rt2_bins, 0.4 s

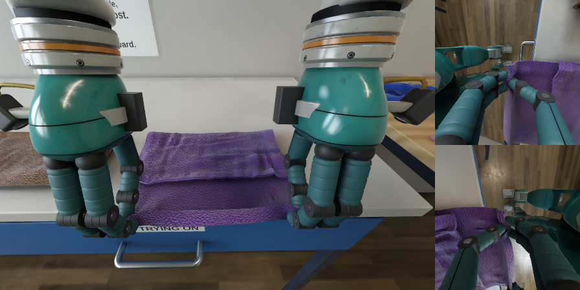R 300 -97 876, -28 0 -96, -96 0 28, 0, tips 0 -11 144, 12 3 147, -12 4 146. L 293 106 873, -28 0 -96, 96 -1 -28, 0, tips 0 9 145, 12 -5 147, -12 -5 147. Base. Head 0 39. Camera 194 0 1055, 78 0 -63, 0 -100 0

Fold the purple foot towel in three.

0 137 129 140 128 122 125 255 128 128 128 128 128 128 128 128 128 136 129 138 128 121 126 255 128 128 128 128 128 128 128 128 128 128 128 128 128 128
